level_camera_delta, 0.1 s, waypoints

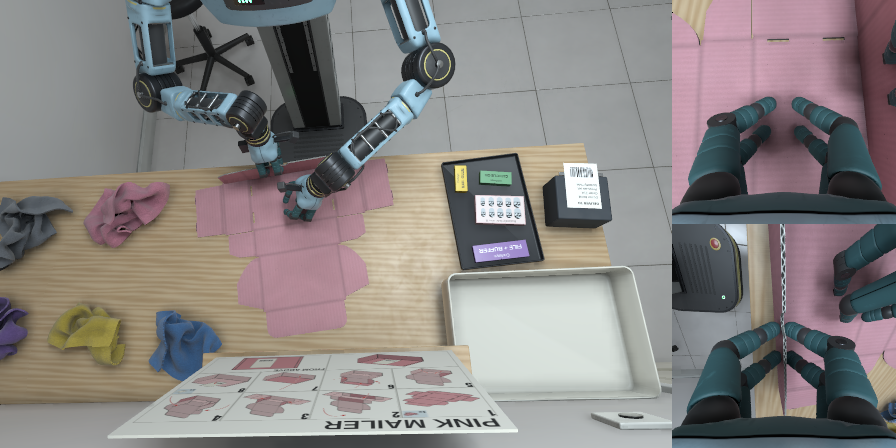R -246 930 422, 2 99 -13, 13 -13 -98, 2, tips 18 -11 129, 19 7 128, -19 7 128, -19 -10 129. L -196 964 325, -57 82 -7, -11 1 99, 15, tips 19 15 131, 19 -16 131, -19 -23 132, -19 20 132. Base. Camera 1793, -8 96 27, 100 9 0

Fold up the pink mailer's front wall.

R497501508501499500498t500502500i500497499m500497499r500504499 L500507501501501500497t500498500i500503499m500504499r500495500 B500500500
